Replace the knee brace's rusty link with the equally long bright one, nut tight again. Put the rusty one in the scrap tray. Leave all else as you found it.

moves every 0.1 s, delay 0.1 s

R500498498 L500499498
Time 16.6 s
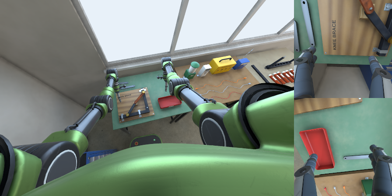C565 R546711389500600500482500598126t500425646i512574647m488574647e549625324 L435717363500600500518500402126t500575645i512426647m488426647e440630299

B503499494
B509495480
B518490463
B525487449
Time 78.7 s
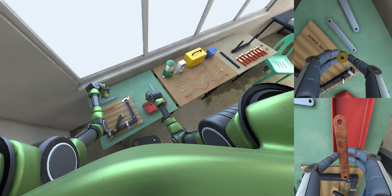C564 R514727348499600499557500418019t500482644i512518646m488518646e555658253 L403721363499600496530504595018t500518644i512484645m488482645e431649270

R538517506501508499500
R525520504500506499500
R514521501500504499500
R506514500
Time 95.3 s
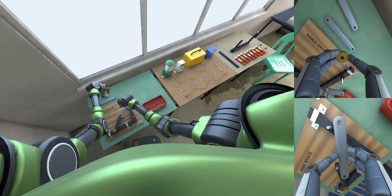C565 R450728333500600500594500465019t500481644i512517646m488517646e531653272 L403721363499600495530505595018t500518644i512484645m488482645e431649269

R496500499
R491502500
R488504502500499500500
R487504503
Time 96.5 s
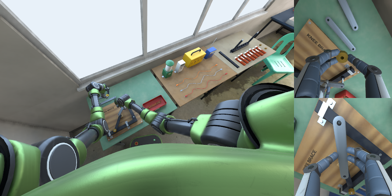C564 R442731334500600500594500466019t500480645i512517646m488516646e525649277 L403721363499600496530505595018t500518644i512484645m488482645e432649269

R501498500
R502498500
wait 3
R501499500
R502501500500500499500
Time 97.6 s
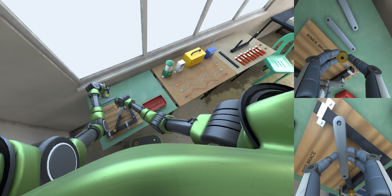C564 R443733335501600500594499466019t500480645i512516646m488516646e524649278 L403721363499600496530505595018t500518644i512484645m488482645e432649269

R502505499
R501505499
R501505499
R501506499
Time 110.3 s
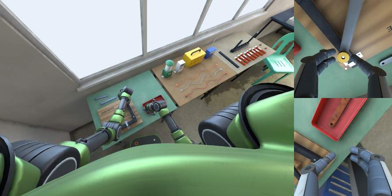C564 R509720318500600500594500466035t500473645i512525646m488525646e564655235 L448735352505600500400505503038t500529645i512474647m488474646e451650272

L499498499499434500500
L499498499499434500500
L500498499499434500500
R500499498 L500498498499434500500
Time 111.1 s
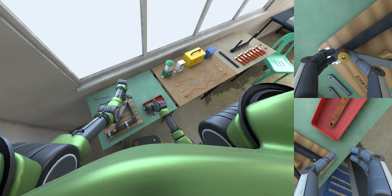C564 R509720317500600500594500466035t500473645i512525646m488525646e564655234 L448734352500600505499505400038t500528646i512473647m488473647e446640289

L500499499500434500500
L500499498500434499500
L500499498500434499500
L500499498500434499500
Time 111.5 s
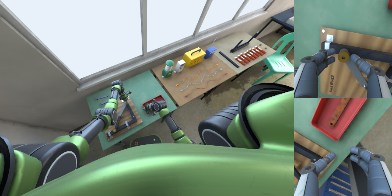C564 R509720317500600500594500466035t500473645i512525646m488525646e565655234 L448734352496600504571505429038t500528646i512473647m488473647e442645282

L500499498500435499500
L501499498500435499500
L501500498500434499500
L501500498500434499500
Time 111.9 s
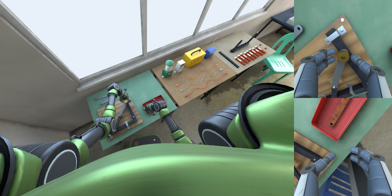C564 R509720318500600500594500466035t500473645i512525646m488525646e565655235 L448734352495600500600505501038t500528646i512473647m488473647e442651269

L500500498501434500500
L500499498501435500500
L500499499501438500500
L501499499501441500500
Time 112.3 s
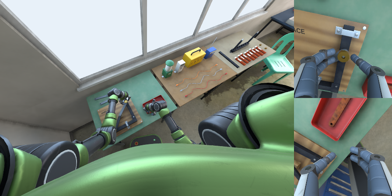C564 R509720318500600500594500466035t500473645i512525646m488525646e564655235 L448734352497600496569505572038t500528646i512473647m488473647e444655257

L502499500501456499500
L502499500502475499500
hold
hold
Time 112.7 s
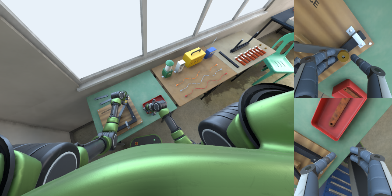C564 R509720318500600500594500466035t500473645i512525646m488525646e564655235 L448734352499600497529503596038t500528646i512473647m488473647e445656254

L500500499
Lt500497500i500502500m500502500
Lt500494500i500505500m500505500
hold
Lt500494500i500505500m500505500
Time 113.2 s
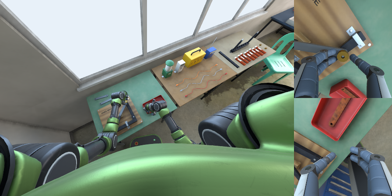C564 R509720318500600500594500466035t500473645i512525646m488525646e564655235 L448734352499600497528503596030t500523646i512476647m488477647e445656254

Lt500494500i500505500m500505500
Lt500494500i500505500m500505500
Lt500499499i500505500m500505500
Li500501500m500505500
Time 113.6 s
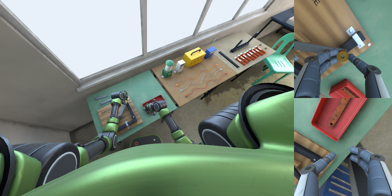C564 R509720318500600500594500466035t500473645i512525646m488525646e564655235 L448734352499600497528503596023t500521646i512481647m488482647e445656254

Lt500495498i500502499m500501499
Lt500484495i500509497m500508497
Lt500475490i500516494m500514494
Lt500472487i500519493m500518493
Lt500473487i500520492m500519492
L500499497499508501500
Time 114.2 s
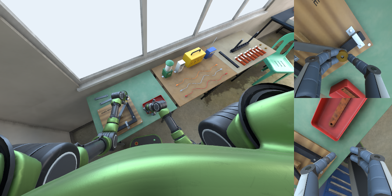C564 R509720318500600500594500466035t500473645i512525646m488525646e564655234 L448734352499600497528503596018t500518645i512482646m488483646e445656253

L500499497499519501500
L499500497499535501500
L499500497499550500500
L499500497499560500500
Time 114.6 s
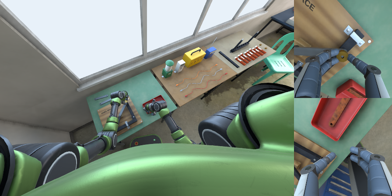C564 R509720317500600500594500466035t500473645i512525646m488525646e564655234 L448735352497600496552505585018t500518645i512482646m488484646e444655257

L499500497499565499500
L499500498499567499500
L498500498499567499500
L498500498499567499500
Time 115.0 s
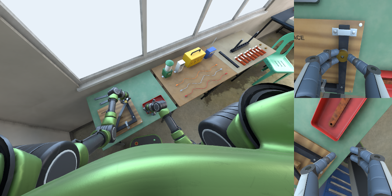C564 R509720318500600500594500466035t500473645i512525646m488525646e564655235 L448735352494600498597506525018t500518645i512482646m488484646e442651268

L498500499499566499500
L498500499499566499500
L498500499499566499500
L498500500499567499500
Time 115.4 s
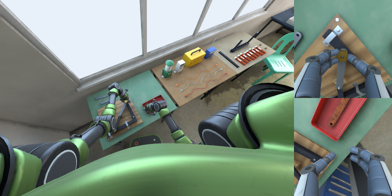C564 R509720318500600500594500466035t500473645i512525646m488525646e564655235 L448735352495600502586505449018t500518645i512482646m488484646e442645281

L498500500499567499500
L499499500499567500500
L499500500499566500500
L500500500499566500500
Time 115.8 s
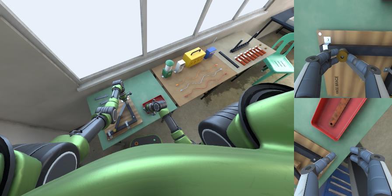C564 R509720318500600500594500466035t500473645i512525646m488525646e564655235 L448735352499600504523505403018t500518645i512482646m488484646e446640289

L500499500499566500500
L500500500499567500500
L501500500500567500500
L501500500500567500500
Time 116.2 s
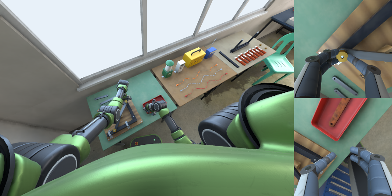C564 R509720318500600500594500466035t500473645i512525646m488525646e565655235 L448735352503600503447504415018t500518645i512482646m488484646e450642286

L501500500500567500500
L501500500500567500500
L502500499500567500500
L502500499500567500500
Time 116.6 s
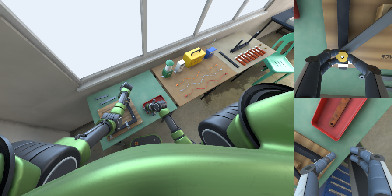C564 R509720318500600500594500466035t500473645i512525646m488525646e565655235 L448735352505600500403505478018t500518645i512482646m488484646e452649274

L502500498500567500500
L502500498501567500500
L502500498501567500500
L502500497501565500500
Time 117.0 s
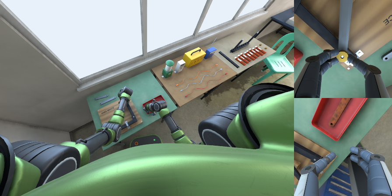C564 R509720318500600500594500466035t500473645i512525646m488525646e565655234 L448735352504600496416505554018t500518645i512482646m488484646e450654261

L501500497501562500500
L501500497501550500500
L500500497501531500500
L500500497
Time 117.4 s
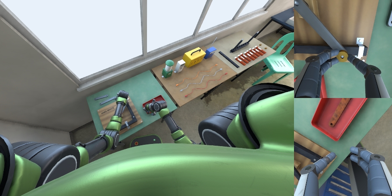C564 R509720317500600500594500466035t500473645i512525646m488525646e565655234 L448735352500600495469505595018t500518645i512482646m488484646e447655254

hold
hold
hold
L500499497t500485494i500511496m500511496
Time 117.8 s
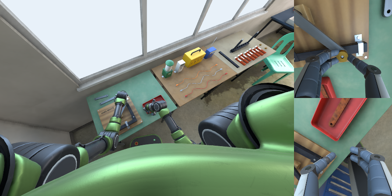C564 R509720318500600500594500466035t500473645i512525646m488525646e564655234 L448735352500600496476504597018t500518645i512482646m488484646e447655254

L500499497500498500500t500499500i500501500m500501500
L500499497500489500500t500501500i500499500m500499500
L500499497500477500500t500502500i500497500m500497500
L500499498499460500500t500502500i500496500m500496500
L500499498500446500500t500505499i500493500m500492500
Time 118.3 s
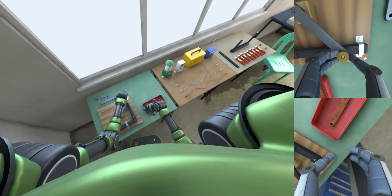C564 R509720318500600500594500466035t500473645i512525646m488525646e564655235 L448735352501600495460505592024t500523646i512480646m488482646e448655256

L499499499500438501500t500506499i500494500m500492500
L499498500501435501500t500505499i500495500
L500498501501434501500t500503500
L500498500500434501500t500500501
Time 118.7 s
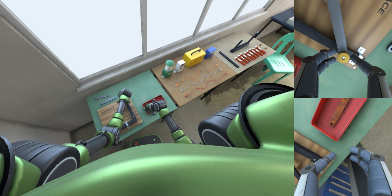C564 R509720318500600500594500466035t500473645i512525646m488525646e564655235 L448735352504600497409505541038t500529645i512474647m488474646e450652266

L500498500500434501500t500499500
L500498499500434501500t500499500
L499498499500434501500
L499499499499435501500
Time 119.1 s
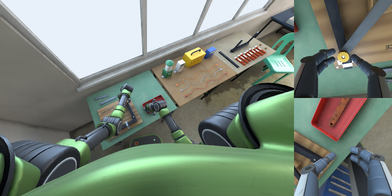C564 R509720318500600500594500466035t500473645i512525646m488525646e564655235 L448735352504600502407505464038t500528645i512473647m488473646e451646279

L500499499499435501500
L500498499499435500500
L500498499500434500500
L499498499500434500500
